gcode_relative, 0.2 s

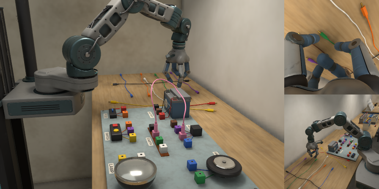R 611 104 927, -1 10 -99, -3 99 10, 10, tips 0 -52 158, 23 0 157, 0 -23 109, -22 0 157. Base. Camera 250 -1026 1247, 16 93 -32, 99 -17 1

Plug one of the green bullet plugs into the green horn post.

G91 G1 X0.0 Y0.0 Z-3.0 A0.0 B0.0 C0.0 S9.8
